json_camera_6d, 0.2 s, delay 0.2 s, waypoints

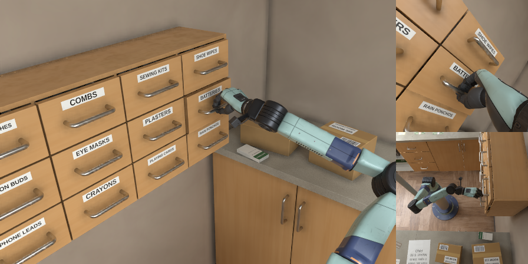R 68 -77 1288, -42 32 85, -42 -90 13, 0, tips 15 43 124, 23 51 124, 7 50 125, -10 41 58, -22 41 52. Camera 1785, -4 -89 -46
{"arm": {"position": [0.068, -0.077, 1.288], "rotation": [-0.807, 0.301, -0.508, -0.417, -0.900, 0.130], "gripper": 0.000, "thumb": [0.015, 0.043, 0.124], "index": [0.023, 0.051, 0.124], "middle": [0.007, 0.050, 0.125], "ring": [-0.010, 0.041, 0.058], "little": [-0.022, 0.041, 0.052]}}

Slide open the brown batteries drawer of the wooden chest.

{"arm": {"position": [0.134, -0.055, 1.231], "rotation": [-0.808, 0.301, -0.507, -0.416, -0.900, 0.130], "gripper": 0.000, "thumb": [0.019, 0.072, 0.109], "index": [0.021, 0.039, 0.118], "middle": [0.004, 0.037, 0.117], "ring": [-0.010, 0.043, 0.056], "little": [-0.021, 0.041, 0.052]}}
